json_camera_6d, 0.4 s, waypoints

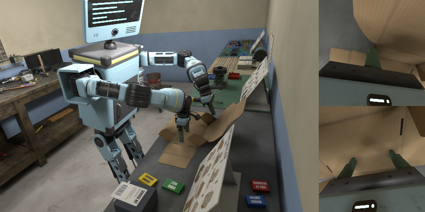R 141 162 1170, 9 90 42, -39 42 -82, 95. L 312 40 1208, 39 88 28, -40 43 -81, 0. Base. Camera 1548, -9 -90 -42
{"right": {"position": [0.141, 0.162, 1.170], "rotation": [0.916, 0.092, -0.389, -0.390, 0.423, -0.818], "gripper": 0.095}, "left": {"position": [0.312, 0.040, 1.208], "rotation": [0.831, -0.203, -0.518, -0.400, 0.430, -0.810], "gripper": 0.000}, "base": [0.000, 0.000, 0.000]}

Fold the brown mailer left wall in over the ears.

{"right": {"position": [0.141, 0.170, 1.173], "rotation": [0.917, 0.095, -0.388, -0.390, 0.424, -0.817], "gripper": 0.096}, "left": {"position": [0.268, 0.036, 1.226], "rotation": [0.821, -0.219, -0.528, -0.403, 0.433, -0.806], "gripper": 0.000}, "base": [0.000, 0.000, 0.000]}
